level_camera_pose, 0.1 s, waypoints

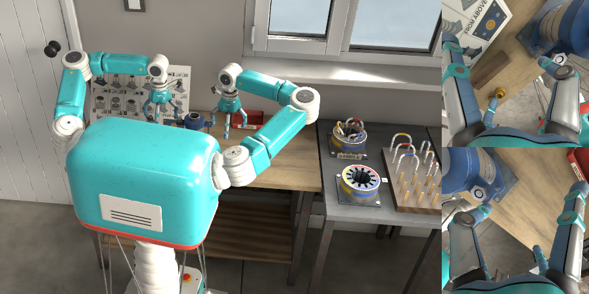R 44 1065 1397, -1 100 1, 100 1 -10, 99, tips 0 -56 123, 95 0 110, 0 57 123, -95 0 110. L -212 1064 1444, -1 100 -1, 99 0 -11, 98, tips 0 55 124, 96 0 109, 0 -56 123, -97 0 108. Camera 1247, 1 65 76, 100 -2 0
R511766599499600501600501490099t500500500i500500500m500500500r500500500 L447766611499600499599500489098t500500500i500500500m500500500r500500500

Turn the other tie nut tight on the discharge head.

R512766604499600500599501490100t500498500i502500498r498500498 L445766607500600499600499490101t500504499
